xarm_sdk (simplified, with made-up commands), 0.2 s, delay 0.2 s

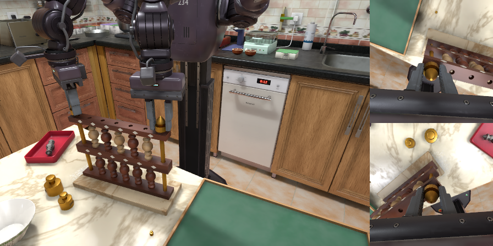R 528 -133 247, 0 0 -100, -54 -84 0, 27. L 526 124 245, 0 0 -100, 21 -98 0, 27. Base. Camera 948 348 512, -82 -32 -48, -36 93 -1
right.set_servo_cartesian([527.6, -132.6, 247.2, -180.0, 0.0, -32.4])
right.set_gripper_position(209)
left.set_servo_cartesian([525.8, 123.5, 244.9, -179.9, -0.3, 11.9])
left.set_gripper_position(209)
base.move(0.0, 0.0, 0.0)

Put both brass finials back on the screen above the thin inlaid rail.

right.set_servo_cartesian([527.4, -132.4, 241.6, -180.0, -0.1, -32.4])
right.set_gripper_position(0)
left.set_servo_cartesian([526.0, 123.2, 240.8, -179.9, -0.2, 11.8])
left.set_gripper_position(0)
